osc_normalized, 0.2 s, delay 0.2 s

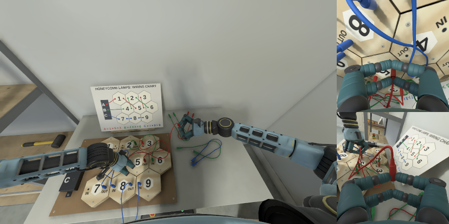R 456 -84 184, 30 90 -33, 94 -22 27, 5, tips 19 -10 108, 19 11 108, -19 5 107, -19 -5 107. L 337 187 63, 16 -17 -97, 71 71 -1, 0, tips 19 3 110, 19 -7 110, -19 -8 108, -19 9 108. Base. Head -5 48. Camera 131 -7 671, 67 -6 -74, -9 -100 0

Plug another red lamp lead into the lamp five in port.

[-0.001, -0.002, 0.001, 0.000, 0.000, 0.000, 1.00, 0.000, 0.000, 0.000, 0.000, 0.000, 0.000, 0.000, 0.000, 0.000, 0.000, 0.000, 0.000, 0.002, 0.001, -0.047, 0.000, 0.000, 0.000, 1.00, 0.000, 0.000, 0.000, 0.000, 0.000, 0.000, 0.000, 0.000, 0.000, 0.000, 0.000, 0.000, 0.000, 0.000, 0.000, 0.000, 0.000]
